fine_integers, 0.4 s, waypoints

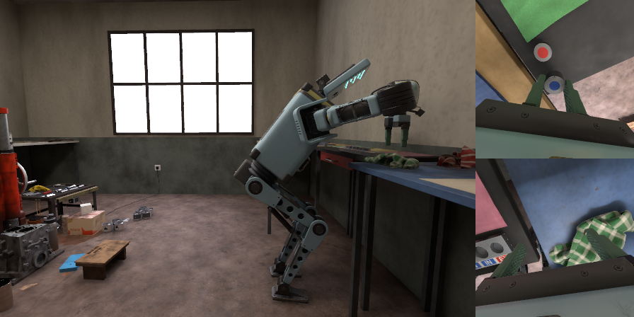R 423 -264 870, 0 0 -100, 0 -100 0, 110. L 323 658 851, 1 0 -100, -62 -79 -1, 34. Base. Camera -177 -1365 921, -9 99 -11, 100 9 0
42281,-26420,86958,31412,-9,-7,11000,32312,65801,85077,-29658,10232,-115,3376,0,0,0

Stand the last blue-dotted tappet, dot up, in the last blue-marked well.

42282,-26438,86954,31411,-7,-4,11000,33076,59620,88145,-29257,11284,-129,2992,-7,20,0
